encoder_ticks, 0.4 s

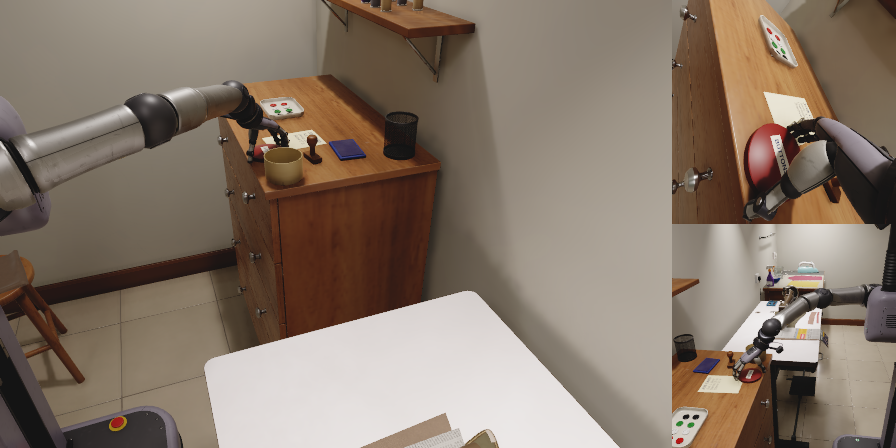R joints 97 -21 64 40 96 44 -147, 577 260 957, 2 0 -100, 83 56 2, 81, tips 13 -17 100, 18 95 101, 3 96 102, -11 96 99. Torso joints 790. Camera 337 -884 1491, 30 78 -54, 94 -35 0
3156,1804,2775,2502,3145,2544,374,81,13,-17,100,18,95,101,3,96,102,-11,96,99,790

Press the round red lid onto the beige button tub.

3155,1804,2775,2501,3145,2543,373,81,13,-9,104,19,81,105,3,90,104,-11,97,98,790
